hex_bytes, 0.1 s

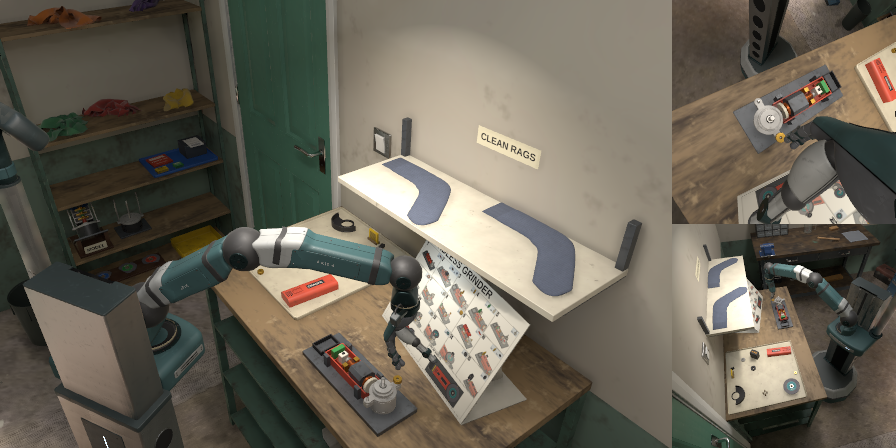R 161 984 946, 51 77 -39, -58 64 50, 96, tips 15 -12 123, 21 106 124, 4 106 126. Base. Camera 1139, -1 54 84, 100 2 0

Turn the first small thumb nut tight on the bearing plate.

80383084E7D07A6779000800800800800800800800800800800800800
